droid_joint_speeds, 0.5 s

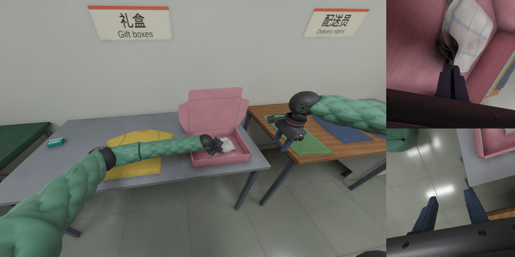R joints 120 84 -120 132 92 -88 -43, 529 -440 271, -1 0 -100, 100 0 -1, 45. L joints 62 18 -88 99 43 -47 118, 726 -245 41, 34 -61 -72, 35 -63 69, 3. Torso joints 728. Base. Camera 148 -13 699, 78 -6 -62, -8 -100 0

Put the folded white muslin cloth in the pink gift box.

[0.00, 0.00, 0.00, 0.00, 0.00, 0.00, 0.00, 0.59, -0.09, 0.03, 0.02, 0.00, -0.14, 0.13, 0.02, 1.00, 0.000, 0.000, 0.000, 0.000]
